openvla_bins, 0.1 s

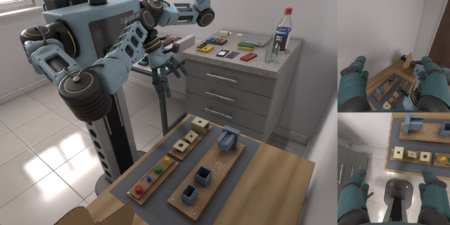R 17 -102 741, 47 77 42, -48 63 -61, 112, tips 19 -66 131, 19 66 131, -19 66 131, -19 -66 131. L 50 -415 591, -1 66 -75, -100 2 3, 112, tips 19 66 131, 19 -66 131, -19 -66 131, -19 66 131. Base. Camera 534, -7 -80 -59

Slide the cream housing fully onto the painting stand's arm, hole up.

130 132 124 120 137 128 255 128 128 128 128 128 128 128 128 128 128 128 128 128 128 128 128 128 128 255 128 128 128 128 128 128 128 128 128 128 128 128 128 128 128
